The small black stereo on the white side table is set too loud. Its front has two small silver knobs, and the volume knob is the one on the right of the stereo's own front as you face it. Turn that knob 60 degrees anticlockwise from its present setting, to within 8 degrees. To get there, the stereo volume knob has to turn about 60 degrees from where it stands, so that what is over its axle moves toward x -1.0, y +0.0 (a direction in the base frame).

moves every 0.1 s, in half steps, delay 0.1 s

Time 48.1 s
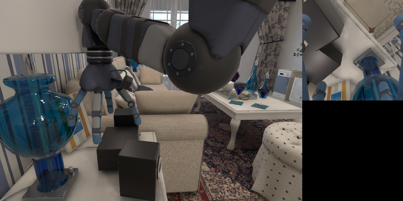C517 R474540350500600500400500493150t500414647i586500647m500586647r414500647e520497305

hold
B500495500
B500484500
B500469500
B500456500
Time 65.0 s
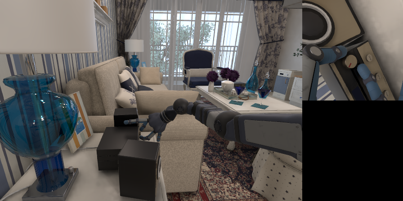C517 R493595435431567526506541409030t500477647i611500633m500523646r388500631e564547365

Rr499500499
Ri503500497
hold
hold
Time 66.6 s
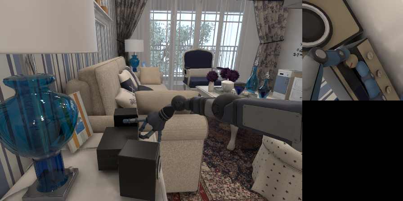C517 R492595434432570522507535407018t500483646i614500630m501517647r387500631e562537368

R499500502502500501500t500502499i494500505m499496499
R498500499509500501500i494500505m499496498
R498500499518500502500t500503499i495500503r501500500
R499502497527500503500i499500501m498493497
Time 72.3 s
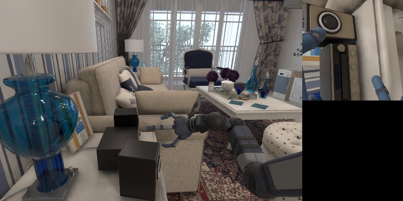C517 R520588426429545554504579439109t500437647i614500629m500563647r388500631e582581343

done
